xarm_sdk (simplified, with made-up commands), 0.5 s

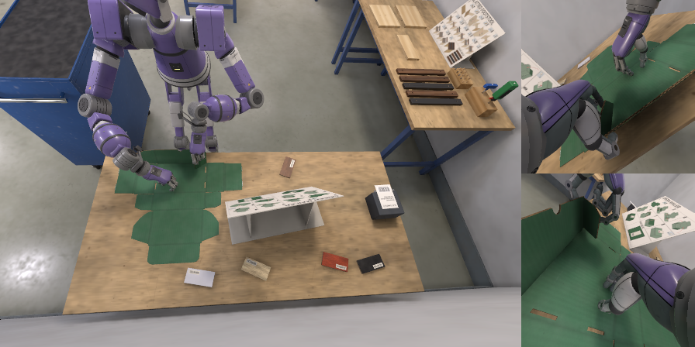R 554 -50 19, 11 0 -99, 17 99 2, 27, tips 15 25 125, 21 66 126, 4 68 126, -12 68 122. L 436 89 61, 0 0 -100, -99 11 0, 35, tips 15 -12 112, 16 -80 110, 6 -44 74, -10 -40 66. Base. Camera 1019 259 1039, -44 10 -89, 8 99 8
right.set_servo_cartesian([554.2, -50.1, 18.8, 178.9, 6.2, 170.1])
right.set_gripper_position(237)
right.move_thumb(15.5, 25.3, 124.8)
right.move_index(21.1, 66.4, 126.2)
right.move_middle(3.9, 67.7, 125.6)
right.move_ring(-12.4, 68.3, 121.7)
left.set_servo_cartesian([436.0, 89.4, 61.1, 179.9, 0.2, -96.2])
left.set_gripper_position(311)
left.move_thumb(15.2, -11.7, 111.6)
left.move_index(15.5, -79.7, 109.8)
left.move_middle(6.1, -44.1, 74.1)
left.move_ring(-10.2, -40.0, 66.5)
base.move(0.0, 0.0, 0.0)

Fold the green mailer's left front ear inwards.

right.set_servo_cartesian([550.9, -52.9, 1.3, 180.1, 5.8, 170.2])
right.set_gripper_position(330)
right.move_thumb(18.5, 21.8, 125.6)
right.move_index(21.2, 79.3, 126.7)
right.move_middle(3.9, 67.9, 125.7)
left.set_servo_cartesian([441.9, 81.7, 57.7, 179.9, 0.1, -96.2])
left.set_gripper_position(282)
left.move_thumb(15.3, -11.0, 113.3)
left.move_index(17.0, -70.2, 107.5)
left.move_middle(6.1, -44.1, 74.4)
left.move_ring(-10.2, -40.0, 66.6)
base.move(0.0, -0.1, 0.0)
